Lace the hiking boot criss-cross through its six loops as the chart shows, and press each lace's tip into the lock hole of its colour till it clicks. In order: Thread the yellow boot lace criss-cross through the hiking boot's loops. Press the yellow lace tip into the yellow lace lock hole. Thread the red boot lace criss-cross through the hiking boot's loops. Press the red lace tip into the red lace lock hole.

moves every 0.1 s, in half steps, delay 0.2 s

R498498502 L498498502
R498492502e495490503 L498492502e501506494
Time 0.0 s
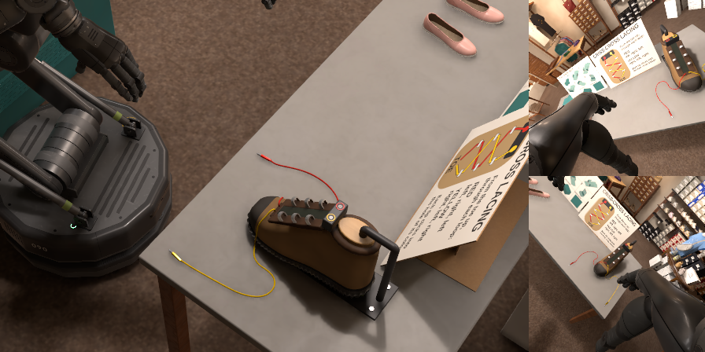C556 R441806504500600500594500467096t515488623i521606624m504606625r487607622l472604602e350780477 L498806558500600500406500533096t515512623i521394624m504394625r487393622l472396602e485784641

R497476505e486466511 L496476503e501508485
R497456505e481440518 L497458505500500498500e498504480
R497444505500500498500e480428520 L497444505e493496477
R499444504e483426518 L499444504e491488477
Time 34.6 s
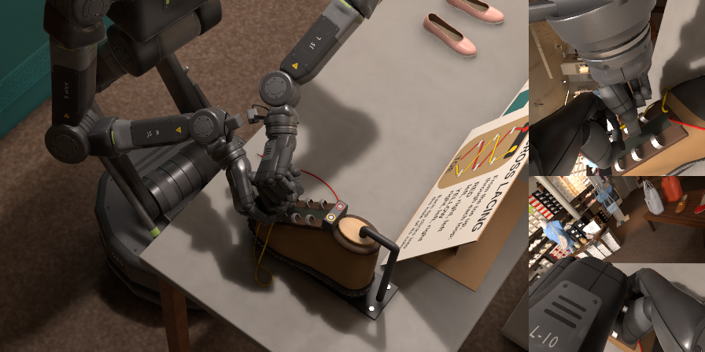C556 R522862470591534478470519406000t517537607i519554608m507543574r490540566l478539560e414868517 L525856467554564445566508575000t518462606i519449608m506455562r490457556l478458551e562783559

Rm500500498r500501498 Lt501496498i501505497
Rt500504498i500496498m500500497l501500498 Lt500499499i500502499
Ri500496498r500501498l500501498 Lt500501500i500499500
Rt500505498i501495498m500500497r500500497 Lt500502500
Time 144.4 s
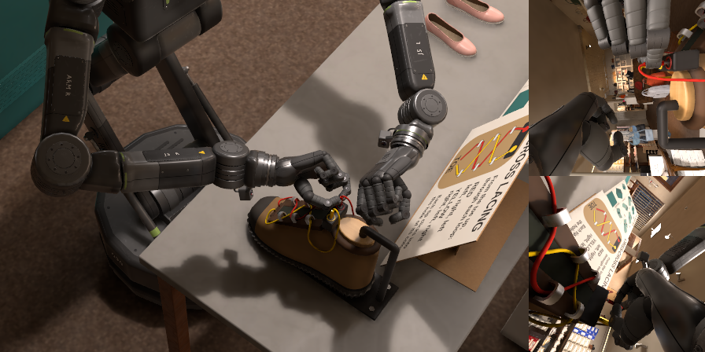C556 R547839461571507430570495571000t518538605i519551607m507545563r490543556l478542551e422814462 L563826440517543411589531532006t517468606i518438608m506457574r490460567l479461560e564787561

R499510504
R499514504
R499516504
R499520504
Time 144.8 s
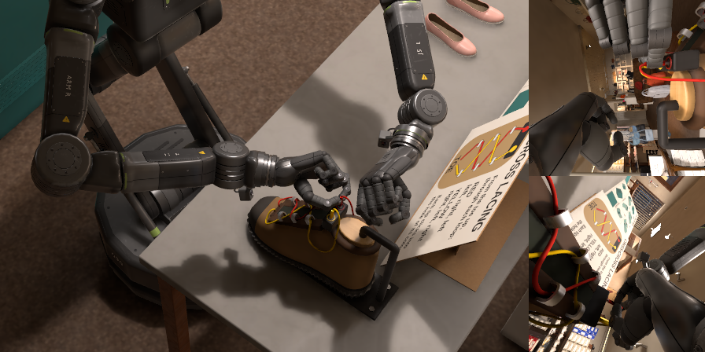C556 R547839461571506430570495571000t517538605i519551607m507545563r490543556l478542551e422815462 L563825440517543411589531532006t517468606i518438608m506457574r490460567l479461560e564787561

R499522504
hold
R498518502
hold
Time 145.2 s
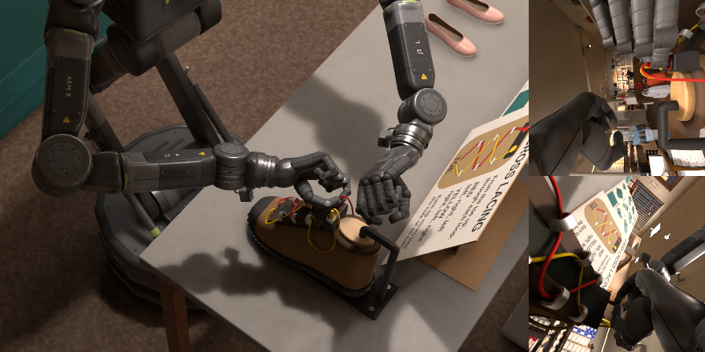C556 R547840461571506430570495571000t515539605i519552608m507545563r490543556l478542551e423816463 L563825440517543411589531532006t517468606i518438608m506457574r490460567l479461560e564787561

hold
R498510502503500504500
R498506502505500505500 L500498502
R500500502505500505500
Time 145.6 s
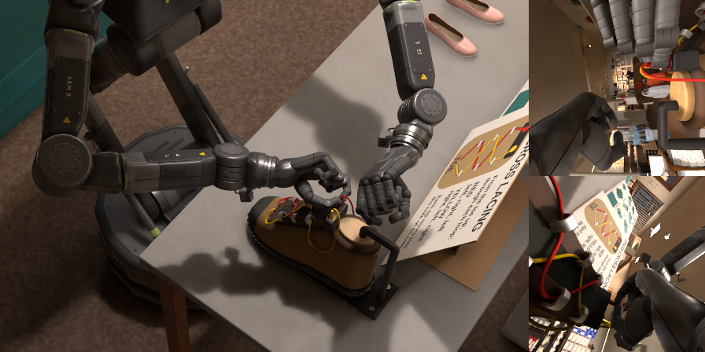C556 R547840461571507430570495571000t514539605i519552608m507545563r490543556l478542551e423816463 L563825440517543411589531532006t517468606i518438608m506457574r490460567l479461560e564787561

R500496502505500505500
R498498502
R499504504
R499508504t506517489i504482485
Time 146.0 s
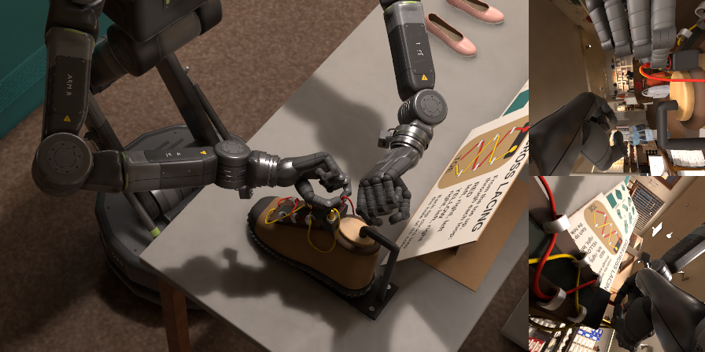C556 R548840461571511430570494571000t515539605i519552608m507545563r490543556l478542551e423813462 L563826440517543411589531532006t517468606i518438608m506457574r490460567l479461560e564787561

R497514505
R497518505
R496522503
hold
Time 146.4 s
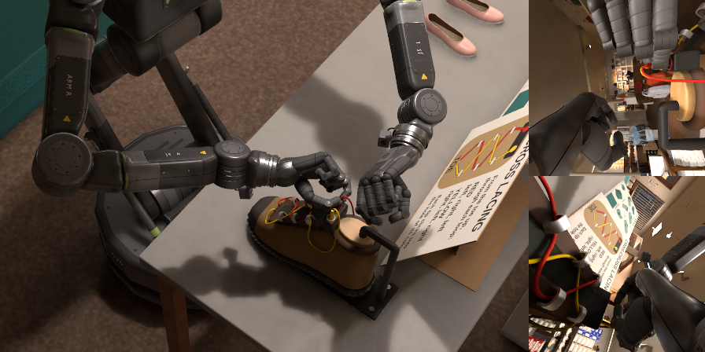C556 R548840461571510430570494571000t515539605i519552608m507545563r490543556l478542551e423814462 L563825440517543411589531532006t517468606i518438608m506457574r490460567l479461560e564787561

Rt506518488i504483486
R497514505
hold
hold
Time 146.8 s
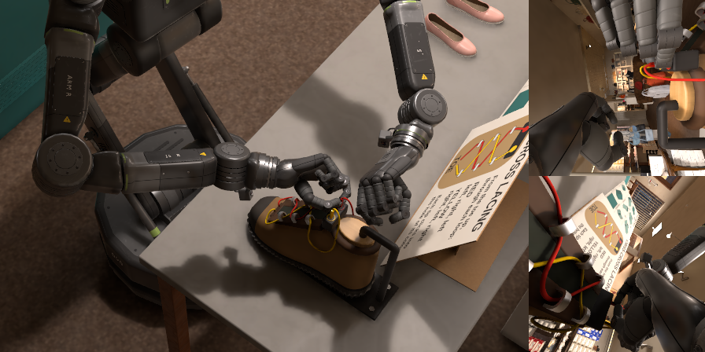C556 R547842461571510430570494571000t515539605i519552608m507545563r490543556l478542551e423815462 L563826440517543411589531532006t517468606i518438608m506457574r490460567l479461560e564787561

R499508504
R499502504
R499498504500500500500
R501492504
hold
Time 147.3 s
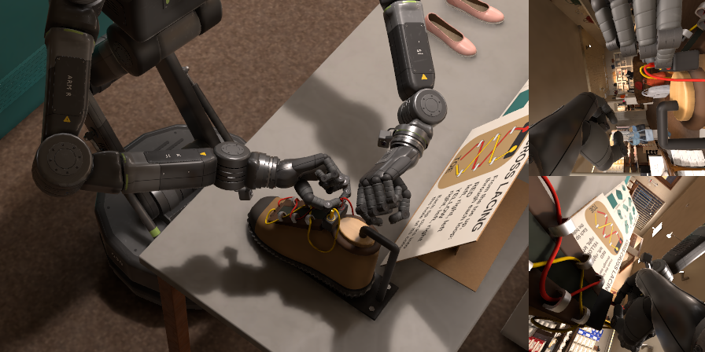C556 R547841461571511430570494571000t515539605i519552608m507545563r490543556l478542551e423814462 L563826440517543411589531532006t517468606i518438608m506457574r490460567l479461560e564787561

hold
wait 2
R501496504500500500500t504514491i503486490
Rt501505497i501495497
Rt500499500i500501500
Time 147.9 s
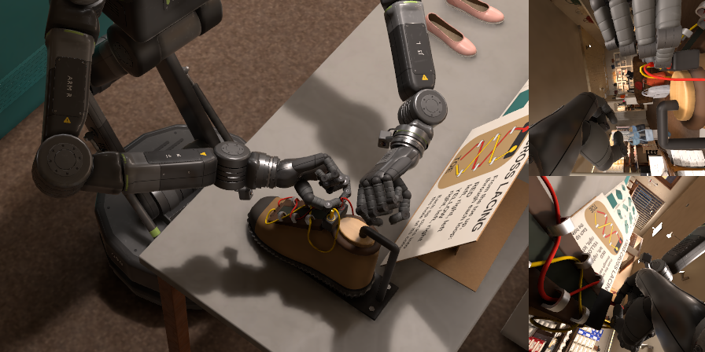C556 R548841461571511430570494571000t515538605i519552608m507545563r490543556l478542551e423814462 L563826440517543411589531532006t517468606i518438608m506457574r490460567l479461560e565786562

Rt500499500
Rt500498500i500502500
Rt500498500i500502500
Rt500494500i499508500m500499502r500499501l500499501
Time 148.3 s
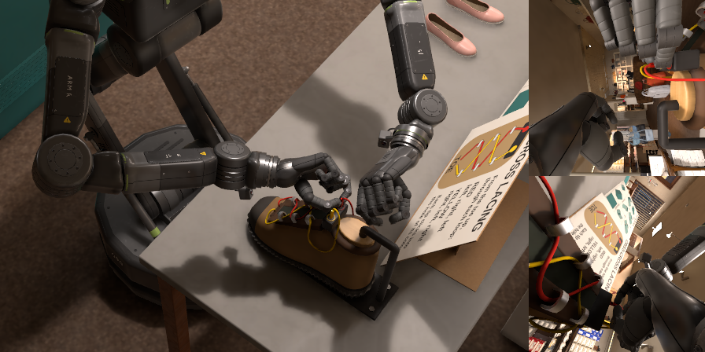C556 R548841461571511430570494571000t515537606i519553608m507545563r490543556l478542551e423814462 L563825440517543411589531532006t517468606i518438608m506457574r490460567l479461560e565786562

R498500502t501494502i498508500m500499505r500500503l500500503
Rt502496501i499506500m500498507r500499504l500499504
Rt502500500m500499507l501497504
R499498504t501502500m500500505r500497504l501498504
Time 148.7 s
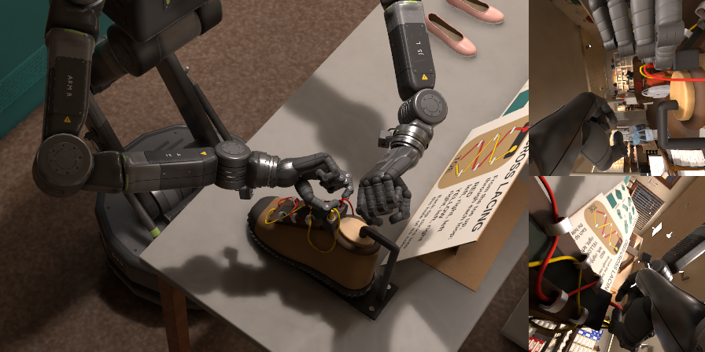C556 R548841461571511430570494571007t516531606i518561608m507544567r490542558l478541553e423814462 L563826440517543411589531532006t517468606i518438608m506457574r490460567l479461560e565787562

R490496512m500501503r500498504l501499504
R480494522m500500502
R470490533r500500502
R465486538t500497500i499503500r500500502l500500501e477484497 L499496506t500503500i499497500
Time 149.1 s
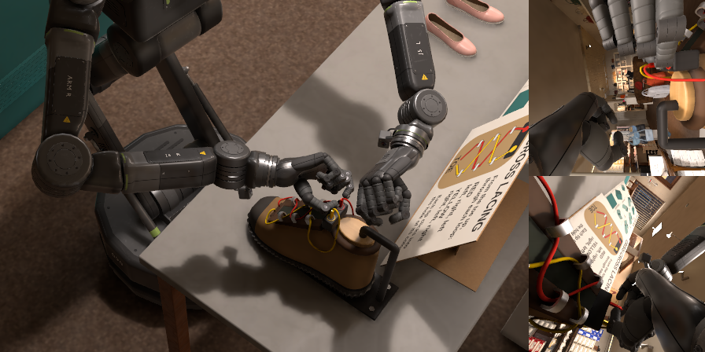C556 R546841462571511430570494571006t517532607i518562608m507544573r490540564l479539558e421814462 L563826440517543411589531532006t517468606i518438608m506457574r490460567l479461560e565787562

R455476538t500491500i499508500e469476496 L499490523507496503500t500509500i499492500
R448464535t499487501i498513500e458470496 L497482546516492507500t499513501i498487500
R446456523t499489501 L495472575527486511500
R447450511t499494500 L491466596533482514500t499506500
